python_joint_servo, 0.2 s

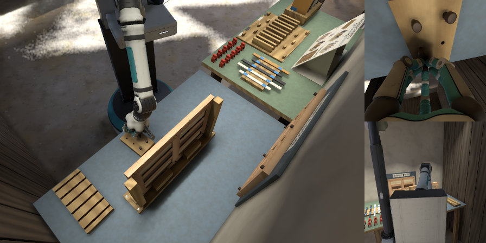R joints 13 47 97 -24 47 133, 552 -194 46, -20 -26 -95, -58 -74 33, 16, tips 0 -16 147, 14 -4 148, 10 14 147, -9 12 147, -16 -5 147. Torso joints 649. Base. Camera 1084 -243 934, -46 27 -85, 44 90 5
arm.servo_j([0.235, 0.822, 1.686, -0.419, 0.818, 2.319])
arm.gripper.move(0.016)
arm.move_thumb(0.000, -0.016, 0.147)
arm.move_index(0.014, -0.004, 0.148)
arm.move_middle(0.010, 0.014, 0.147)
arm.move_ring(-0.009, 0.012, 0.147)
arm.move_little(-0.016, -0.005, 0.147)
torso.move(0.649)
base.move(0.000, 0.000, 0.000)

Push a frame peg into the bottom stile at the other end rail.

arm.servo_j([0.236, 0.822, 1.686, -0.419, 0.817, 2.319])
arm.gripper.move(0.000)
arm.move_thumb(0.000, -0.011, 0.147)
arm.move_index(0.007, -0.002, 0.146)
arm.move_middle(0.007, 0.010, 0.147)
arm.move_ring(-0.005, 0.007, 0.146)
arm.move_little(-0.010, -0.003, 0.147)
